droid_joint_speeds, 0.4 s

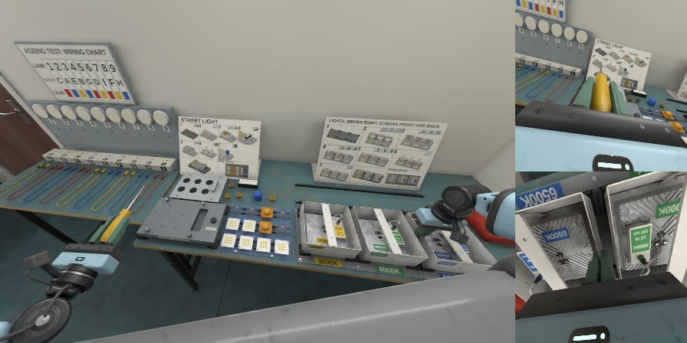R joints 50 85 -67 85 89 -63 -166, 331 -617 65, 0 0 -100, 26 97 0, 2. L joints 74 82 -114 130 -64 -58 -50, 419 330 221, 98 -19 0, -19 -98 0, 27. Torso joints 506. Base. Head -8 42. Camera 112 -11 638, 74 -10 -67, -14 -99 0

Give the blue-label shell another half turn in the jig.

[-0.01, -0.01, 0.00, -0.03, 0.04, 0.00, -0.05, 0.84, 0.00, 0.00, 0.00, 0.00, 0.00, 0.00, 0.00, 1.00, 0.000, 0.000, 0.000, 0.000, 0.00, 0.00]
